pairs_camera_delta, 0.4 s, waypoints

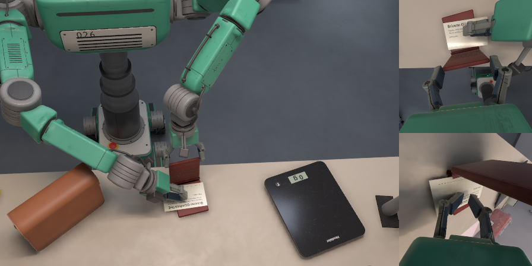R -56 186 1225, 63 39 67, 78 -36 -51, 15. L -44 78 1192, -1 71 70, -96 18 -19, 89. Base. Camera 2060, 8 -54 -84

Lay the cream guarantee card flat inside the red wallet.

R: position x=-5 y=-5 z=-10 rotation rx=+0.1 ry=+0.1 rz=-0.1 grip=+1 | L: position x=+10 y=+41 z=-20 rotation rx=+4.3 ry=-0.6 rz=+1.4 grip=-3 | base forward=+0 left=+0 turn_left=+0.0
